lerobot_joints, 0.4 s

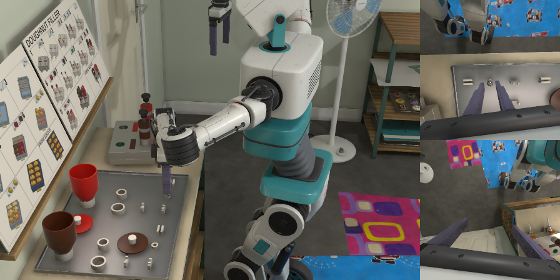R joints -13 130 24 109 -51 84 -150, 381 -336 297, 0 0 -100, 0 100 0, 128. L joints 93 73 -110 131 79 -76 83, 324 291 46, 0 0 -100, -41 91 0, 32. Torso joints 355. Base. Camera -351 1618 1128, 31 -79 -52, -93 -37 1
{"right_j1.pos": -13.2, "right_j2.pos": 130.0, "right_j3.pos": 24.5, "right_j4.pos": 108.9, "right_j5.pos": -51.0, "right_j6.pos": 83.8, "right_j7.pos": -149.8, "right_grip.pos": 100, "left_j1.pos": 93.0, "left_j2.pos": 73.0, "left_j3.pos": -110.2, "left_j4.pos": 131.3, "left_j5.pos": 79.0, "left_j6.pos": -76.2, "left_j7.pos": 83.4, "left_grip.pos": 25, "t1.pos": 355.4, "forward.pos": 0.0, "left.pos": 0.0, "turn_left.pos": 0.0}

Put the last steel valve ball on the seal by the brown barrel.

{"right_j1.pos": -13.2, "right_j2.pos": 130.0, "right_j3.pos": 24.5, "right_j4.pos": 108.9, "right_j5.pos": -51.0, "right_j6.pos": 83.8, "right_j7.pos": -149.8, "right_grip.pos": 100, "left_j1.pos": 90.4, "left_j2.pos": 72.2, "left_j3.pos": -111.3, "left_j4.pos": 130.2, "left_j5.pos": 76.2, "left_j6.pos": -73.9, "left_j7.pos": 83.9, "left_grip.pos": 25, "t1.pos": 355.4, "forward.pos": 0.0, "left.pos": 0.0, "turn_left.pos": 0.0}
